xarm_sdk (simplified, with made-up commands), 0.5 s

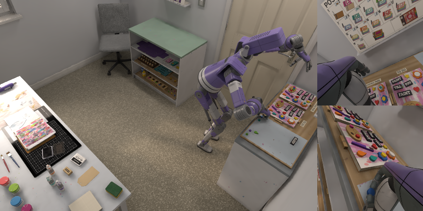R 391 -97 10, 0 0 -100, 90 43 0, 7, tips 17 31 106, 18 61 107, 6 43 73, -10 40 65. L 477 162 399, 0 0 -100, -100 0 0, 96, tips 15 12 123, 21 -106 124, 4 -106 125, -13 -107 122. Base. Camera 321 -1618 1440, -37 59 -72, 84 54 1
right.set_servo_cartesian([390.7, -97.0, 9.9, 179.9, -0.2, 115.7])
right.set_gripper_position(58)
right.move_thumb(17.4, 30.7, 105.7)
right.move_index(18.1, 61.4, 106.7)
right.move_middle(6.5, 43.2, 73.0)
right.move_ring(-9.9, 40.1, 64.6)
left.set_servo_cartesian([476.6, 162.0, 398.7, -180.0, 0.1, -89.9])
left.set_gripper_position(850)
left.move_thumb(15.1, 12.0, 123.1)
left.move_index(21.1, -105.7, 124.2)
left.move_middle(4.0, -106.2, 125.3)
left.move_ring(-12.5, -106.9, 121.5)
base.move(0.0, 0.0, 0.0)

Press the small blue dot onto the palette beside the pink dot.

right.set_servo_cartesian([393.8, -89.4, 41.4, 180.0, -0.2, 115.7])
right.set_gripper_position(18)
right.move_thumb(17.4, 32.8, 104.6)
right.move_index(19.1, 56.8, 106.0)
right.move_middle(6.5, 43.3, 66.8)
right.move_ring(-9.8, 40.2, 58.6)
left.set_servo_cartesian([476.6, 161.9, 398.8, -180.0, 0.1, -89.9])
base.move(0.1, 0.1, 0.0)
